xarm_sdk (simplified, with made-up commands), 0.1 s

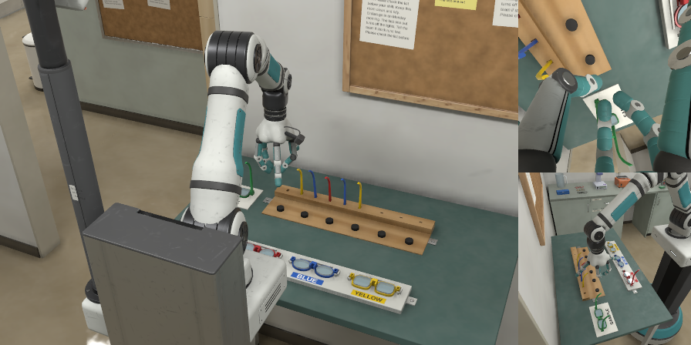R 586 122 160, -12 -1 -99, -21 98 1, 21, tips 0 -18 146, 108 -35 134, 11 15 146, -11 15 146, -112 -36 129. Base. Camera -775 -559 1146, 74 40 -55, 44 -89 -5
arm.set_servo_cartesian([585.7, 122.1, 160.0, 179.3, -6.9, -167.9])
arm.set_gripper_position(113)
arm.move_thumb(0.0, -18.3, 146.4)
arm.move_index(107.7, -34.7, 133.9)
arm.move_middle(10.8, 15.0, 146.2)
arm.move_ring(-11.1, 15.1, 146.3)
arm.move_little(-112.3, -36.3, 129.2)
base.move(0.0, 0.0, 0.0)

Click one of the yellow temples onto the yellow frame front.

arm.set_servo_cartesian([641.2, 104.8, 162.5, 180.9, -6.0, -168.1])
arm.set_gripper_position(114)
arm.move_thumb(0.0, -18.4, 146.4)
arm.move_index(111.3, -35.8, 130.3)
arm.move_middle(10.8, 15.2, 146.1)
arm.move_ring(-11.1, 15.0, 146.3)
arm.move_little(-111.9, -35.9, 129.6)
